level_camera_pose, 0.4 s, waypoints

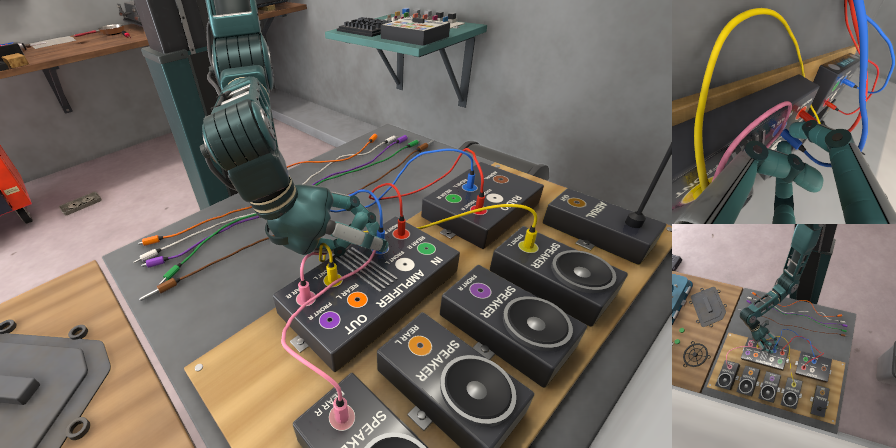R 25 369 426, 80 58 16, 57 -82 10, 25, tips 0 30 106, 14 8 152, -14 8 152. Base. Camera 436, -5 61 79, 100 8 0
R506592357580558516557418510025t500500500i500500500m500500500 B500500500

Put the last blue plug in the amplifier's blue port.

R507586357579560515559420511025
